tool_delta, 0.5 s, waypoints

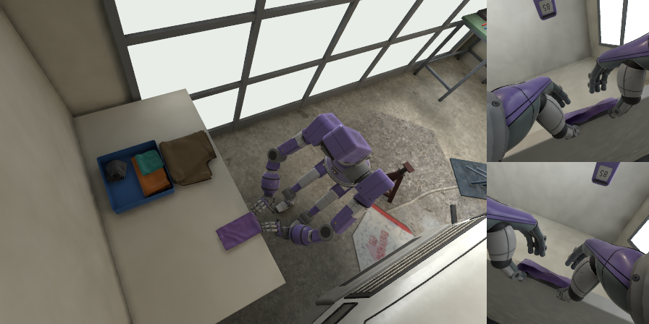R 280 1471 457, -71 -11 -69, 10 -99 5, 52, tips 15 14 124, 21 81 125, 4 81 125, -13 80 122. L 317 1474 383, -98 -11 -14, -10 99 -6, 49, tips 15 -16 124, 21 -80 125, 4 -81 125, -13 -80 122. Base. Camera 1469, 13 87 47, 99 -15 0

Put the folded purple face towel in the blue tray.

R502508493500500500489t500506500i500493500m500494501r500492500 L502491493500500500490t500495501i500506500m500507500r500508500 B500500500
